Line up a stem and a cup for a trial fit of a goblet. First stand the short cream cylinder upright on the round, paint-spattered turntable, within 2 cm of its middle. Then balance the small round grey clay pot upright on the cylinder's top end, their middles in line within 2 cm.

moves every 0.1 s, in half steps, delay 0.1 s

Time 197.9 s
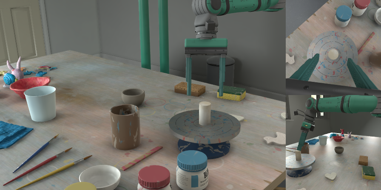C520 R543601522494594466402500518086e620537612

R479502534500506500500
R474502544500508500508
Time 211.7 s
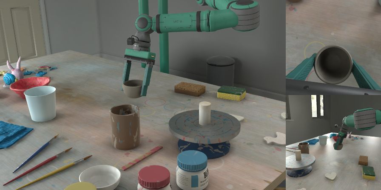C520 R485626608479595475425500566098e595552606

R541420437500484500500
R546428428500484500500
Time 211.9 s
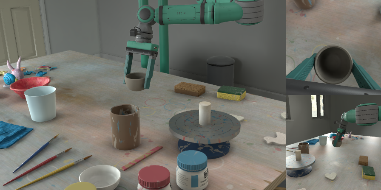C520 R489617603480595474422500562098e599546606

R551436420500486500500
R553446416500486500500
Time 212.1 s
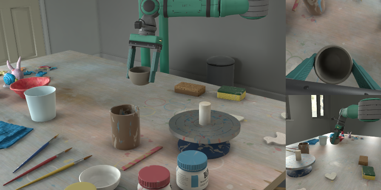C520 R493609595481595473418500557098e603542607

R555452412500484500500
R556458408500484500500
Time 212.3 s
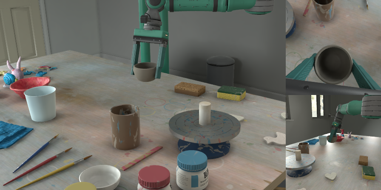C520 R499603587482595473415499553098e608538608

R558462408498484500500
R560470409498484500500
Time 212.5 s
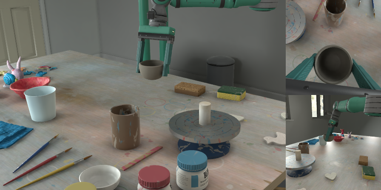C520 R505598577484595472412499548098e612536609

R560474407498484500500
R560478405500484500500
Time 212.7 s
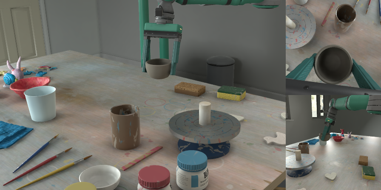C520 R511595567486595471410499543098e615534610

R560482405498486498500
R560486405498486498500
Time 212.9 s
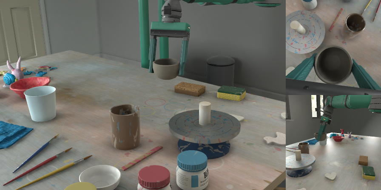C520 R517593557487595471407499538098e617533611

R560492405498484500500
R560498405498484500500
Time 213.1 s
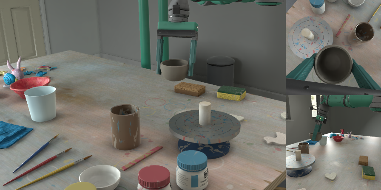C520 R524591547490595470406500533098e618532611

R560504407498486500500
R555508412498486500500
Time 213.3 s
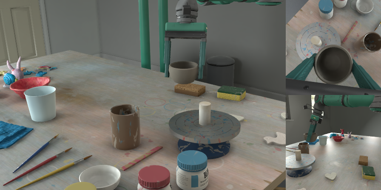C520 R530591536491595469404500527098e617532611

R549514422498488500500
R537522439498492500500
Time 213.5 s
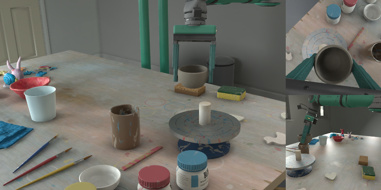C520 R536592527493595469403500522098e616533611

R528526454
R516524473498498500500
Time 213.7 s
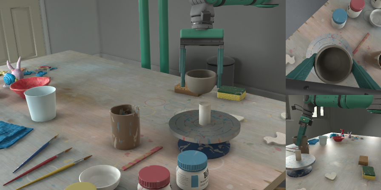C520 R541594520494595469402500519098e614534610

R507520487
R502512496
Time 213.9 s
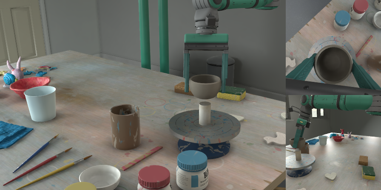C520 R543597517494595468402500519098e614535610

hold
hold
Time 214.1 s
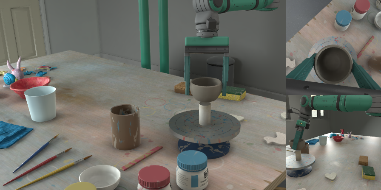C520 R543599516494595468402500518098e613536610

hold
R500500500
R500504500
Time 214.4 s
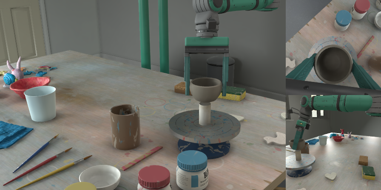C520 R543599516494594468402500518098e614536610

R500508500
R500510500
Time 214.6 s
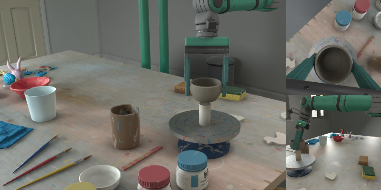C520 R543599516494594468402500518098e614537610

R500510500
R500510500
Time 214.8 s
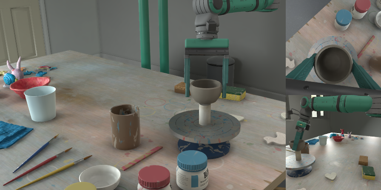C520 R543600516494594468402500518098e614537610

R500508500
R500508500
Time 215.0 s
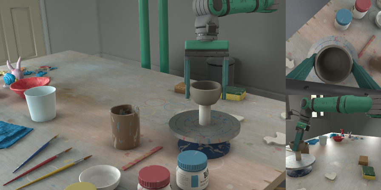C520 R543602516494594468402500518098e614538610

R500512502
R500500500
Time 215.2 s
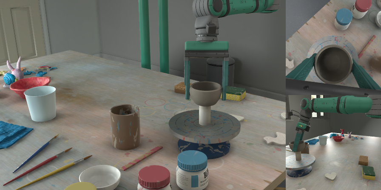C520 R543602516494594468402500518098e614538610

hold
hold
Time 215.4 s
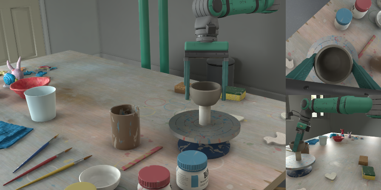C520 R543602516494594468402500518098e614538610

hold
hold
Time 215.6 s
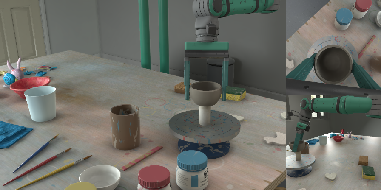C520 R543602516494594468402500518098e613538610

hold
R500498500500500500530
R500498502
hold
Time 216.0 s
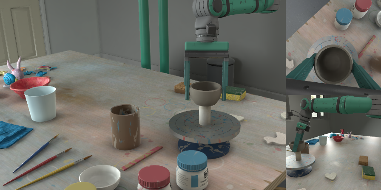C520 R543602516494594468402500518099e613538610

hold
hold
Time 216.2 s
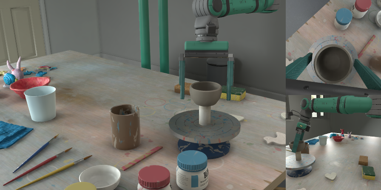C520 R543602516494594468402500518128e614538610

R502490502
R503476508
R503458514
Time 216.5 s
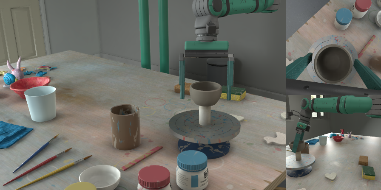C520 R543601516494594468402500518128e614538610

R502446518
R502434522
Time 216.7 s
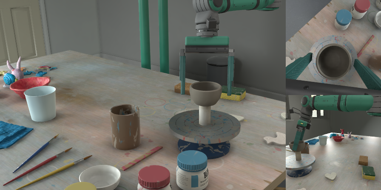C520 R543597518494594468402500518128e615535610

R506426525
R504428524
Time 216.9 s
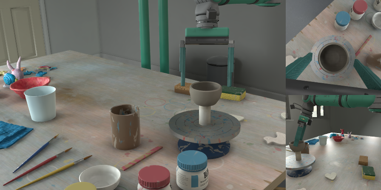C520 R544590520494594468402500518128e617532611

R504436520
R501452516
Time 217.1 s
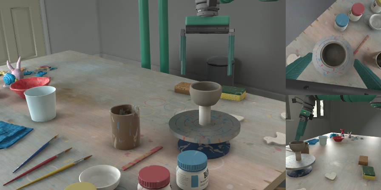C520 R544582523494594467402500518128e618527612

R503466512
R501482506
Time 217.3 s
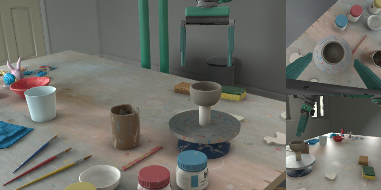C520 R545577525494594467402500518128e619524613

hold
R500500500
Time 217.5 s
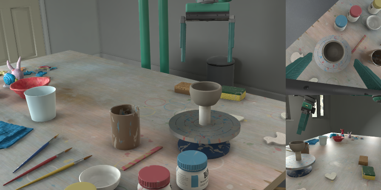C520 R545574525494594468402500518128e619523613

hold
hold
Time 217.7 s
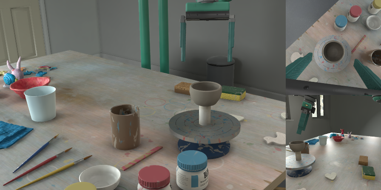C520 R545574525494594468402500518128e619523613

hold
hold
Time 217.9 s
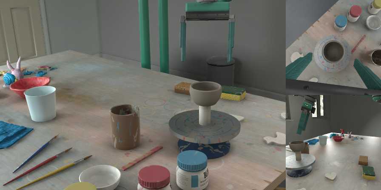C520 R545574525494594468402500518128e619523613

hold
hold
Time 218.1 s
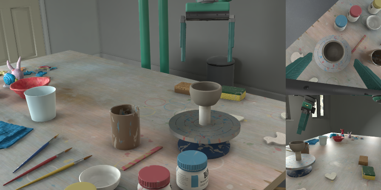C520 R545575525494594468402500518128e619523613

hold
hold
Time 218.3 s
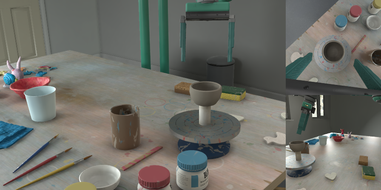C520 R545575525494594468402500518128e619523613

done
